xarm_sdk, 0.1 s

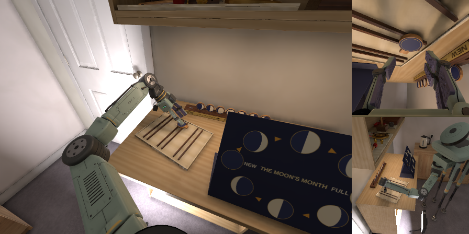R 758 -196 68, -25 -59 -76, 92 -39 -1, 58. Base. Camera 239 -23 513, 75 -21 -63, -26 -96 0
arm.set_servo_cartesian([757.5, -195.6, 67.6, -179.5, 40.2, 67.6])
arm.set_gripper_position(414)
base.move(0.0, 0.0, 0.0)

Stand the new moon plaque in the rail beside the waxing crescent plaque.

arm.set_servo_cartesian([758.8, -194.9, 56.6, -179.6, 40.1, 67.4])
